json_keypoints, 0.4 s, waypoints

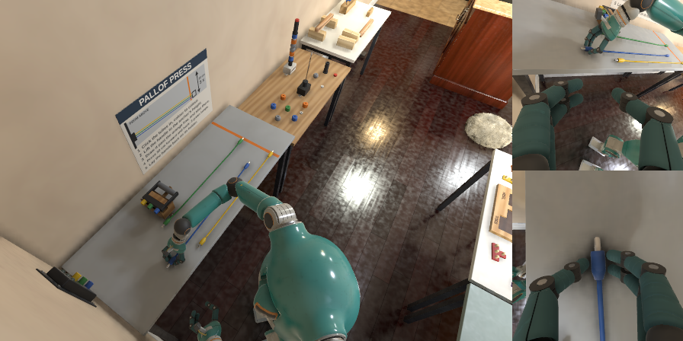R 485 -315 20, 37 23 -90, 69 -72 10, 24, tips 0 -21 146, 12 20 147, -12 21 147. L 375 -35 163, 18 -84 -52, -88 -37 31, 40, tips 0 29 145, 12 -28 146, -12 -28 146. Base. Camera 281 214 1405, -19 -55 -81, -96 26 4
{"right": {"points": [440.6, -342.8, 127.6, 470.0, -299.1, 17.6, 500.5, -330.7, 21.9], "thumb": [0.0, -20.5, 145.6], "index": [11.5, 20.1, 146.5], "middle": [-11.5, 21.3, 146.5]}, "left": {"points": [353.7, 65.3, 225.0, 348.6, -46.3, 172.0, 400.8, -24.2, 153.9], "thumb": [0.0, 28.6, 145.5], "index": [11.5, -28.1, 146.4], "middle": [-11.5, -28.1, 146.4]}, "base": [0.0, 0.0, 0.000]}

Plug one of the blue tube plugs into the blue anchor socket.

{"right": {"points": [441.0, -343.5, 123.5, 478.4, -308.9, 14.3, 492.2, -323.3, 16.4], "thumb": [0.0, 10.3, 129.9], "index": [11.5, -5.0, 136.4], "middle": [-11.5, -4.9, 136.6]}, "left": {"points": [354.3, 64.9, 225.2, 349.2, -46.7, 172.2, 401.6, -24.5, 154.0], "thumb": [0.0, 28.9, 145.5], "index": [11.5, -28.4, 146.4], "middle": [-11.5, -28.4, 146.4]}, "base": [0.0, -0.2, 0.000]}
